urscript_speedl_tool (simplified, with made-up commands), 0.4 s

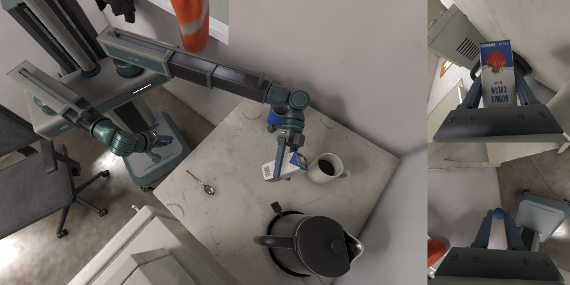R -239 738 357, 30 85 43, -74 49 -46, 26. L 178 610 166, -25 31 -92, 70 71 5, 54. Camera 1585, -5 90 42, 100 6 0

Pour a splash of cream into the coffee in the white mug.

right: speedl(in_tool([0.000, 0.000, 0.000, 0.00, 0.00, 0.00]), a=5)
right: rq_move(191)
left: speedl(in_tool([-0.108, 0.038, -0.028, 0.21, -0.09, -0.56]), a=5)
left: rq_move(92)
